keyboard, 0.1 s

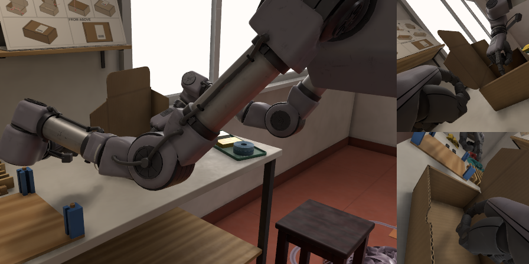R -111 422 1115, -15 99 -2, -88 -14 -45, 0, tips 33 79 94, 26 110 121, 5 40 64, -11 38 58, -27 36 55. L -308 367 897, 9 82 56, -13 57 -81, 0, tips 33 -78 94, 26 -110 121, 5 -40 64, -11 -37 59, -27 -36 54. Base. Camera 472, 1 31 95, 100 -3 0

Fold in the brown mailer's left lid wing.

R> a2 f11 w1
